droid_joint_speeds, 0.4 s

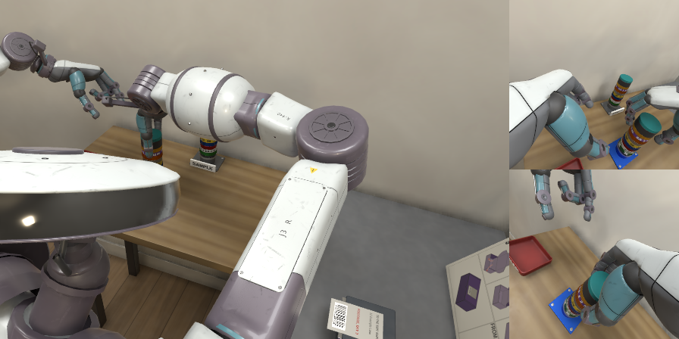R joints 144 -1 -98 92 76 -61 63, 650 362 166, -1 0 -100, 78 63 -1, 62, tips 21 16 153, 30 99 154, 6 99 155. L joints -42 85 86 99 128 -55 12, 651 529 218, 3 -71 -70, -100 -3 -1, 50, tips 21 -10 154, 21 -106 155, 8 -54 93. Torso joints 290. Camera 16 -301 792, 71 36 -61, 53 -84 12

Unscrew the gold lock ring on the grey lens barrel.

[-0.04, -0.41, 0.09, -0.31, -0.11, -1.25, 1.68, 0.47, 0.000, 0.000, 0.000, 0.000, 0.000, 0.000, 0.000, 0.000, 0.000, 0.00, 0.00, 0.00, 0.00, 0.00, 0.00, 0.00, 0.58, 0.000, 0.000, 0.000, 0.000, 0.000, 0.000, 0.000, 0.000, 0.000, 0.002]
